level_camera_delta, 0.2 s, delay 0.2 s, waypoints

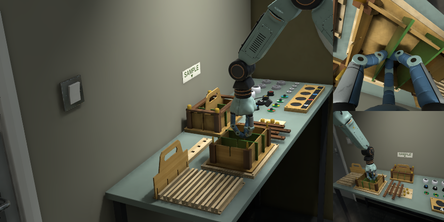R 232 691 1552, 2 100 3, -52 4 -85, 1, tips 0 -10 146, 6 4 146, -5 5 145. Base. Camera 772, -3 35 94, 100 8 0

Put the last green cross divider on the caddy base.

R499500500500500500512t500494500i507503500m494503500 B500500500
